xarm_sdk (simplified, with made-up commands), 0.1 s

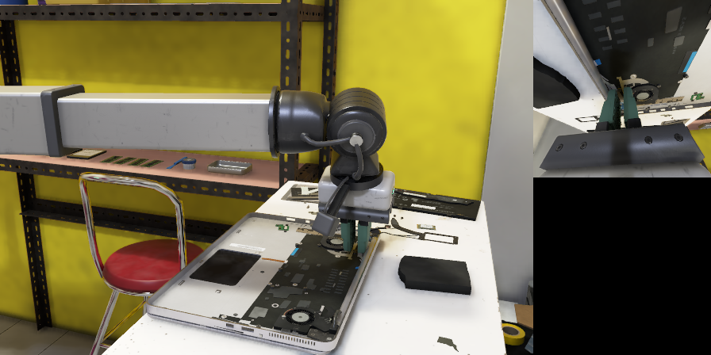R 418 956 28, -21 18 -96, -65 -76 0, 9. Camera 1028 590 324, -90 33 -28, 35 94 1
arm.set_servo_cartesian([418.2, 955.8, 28.3, -179.8, 16.2, -40.1])
arm.set_gripper_position(82)

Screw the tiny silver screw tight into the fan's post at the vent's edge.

arm.set_servo_cartesian([417.3, 954.7, 28.4, -179.8, 16.1, -33.9])
arm.set_gripper_position(86)
